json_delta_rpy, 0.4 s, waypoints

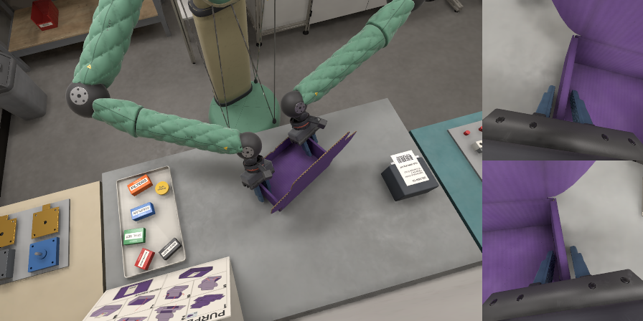R 789 -355 876, 58 -9 -81, 18 -96 23, 30. L 742 -108 877, 55 9 -83, 17 -99 0, 30. Base. Camera 1020 -512 1802, -39 16 -91, 53 84 -8

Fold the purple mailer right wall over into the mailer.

{"right": {"position": {"x": 0.9, "y": 5.2, "z": 6.3}, "rotation": {"roll": 12.9, "pitch": 1.0, "yaw": -0.4}}, "left": {"position": {"x": 1.8, "y": 1.8, "z": 6.3}, "rotation": {"roll": 0.1, "pitch": -1.2, "yaw": -0.3}}}
